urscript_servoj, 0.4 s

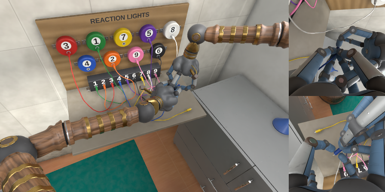R joints 45 97 -103 97 105 -74 15, 688 -216 161, -10 16 -98, 84 54 0, 20, tips 0 -20 163, 137 0 165, 0 20 163, -140 0 163. L joints 35 72 -108 116 2 -30 -65, 668 -186 175, 52 -79 -34, 72 19 67, 0, tips 0 10 180, 13 0 181, 0 -10 181, -8 0 179. Torso joints 393. Base. Camera 169 184 821, 60 -24 -77, -33 -94 4
servoj([0.7859, 1.6909, -1.7953, 1.6889, 1.8402, -1.2866, 0.2668]) # right
rq_move(229) # right
set_thumb([0.000, -0.020, 0.163]) # right
set_index([0.137, 0.000, 0.165]) # right
set_middle([0.000, 0.020, 0.163]) # right
set_ring([-0.140, 0.000, 0.163]) # right
servoj([0.6184, 1.2481, -1.8786, 2.0245, 0.0394, -0.5252, -1.1334]) # left
rq_move(255) # left
set_thumb([0.000, 0.010, 0.180]) # left
set_index([0.013, 0.000, 0.181]) # left
set_middle([0.000, -0.010, 0.181]) # left
set_ring([-0.008, 0.000, 0.179]) # left
set_torso([0.393])
set_base([0.000, 0.000, 0.0000])

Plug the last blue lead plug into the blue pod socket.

servoj([0.8019, 1.7022, -1.7714, 1.6440, 1.8662, -1.3238, 0.2100]) # right
set_index([0.146, 0.000, 0.158]) # right
set_ring([-0.146, 0.000, 0.157]) # right
servoj([0.6187, 1.2429, -1.8800, 2.0216, 0.0345, -0.5232, -1.1343]) # left
set_thumb([0.000, -0.001, 0.174]) # left
set_index([-0.003, 0.000, 0.171]) # left
set_middle([0.000, 0.007, 0.171]) # left
set_ring([0.005, 0.000, 0.171]) # left
set_torso([0.394])
